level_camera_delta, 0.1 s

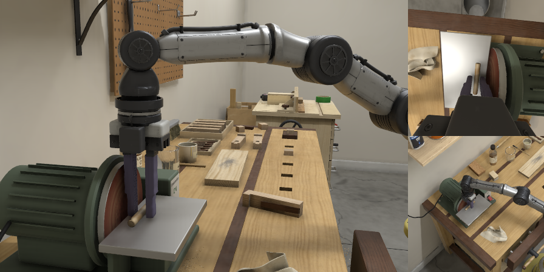R -93 247 607, 0 100 0, -98 0 22, 18. Camera 358, 0 21 98, 100 -1 0

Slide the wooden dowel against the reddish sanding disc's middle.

R500500500500500500508
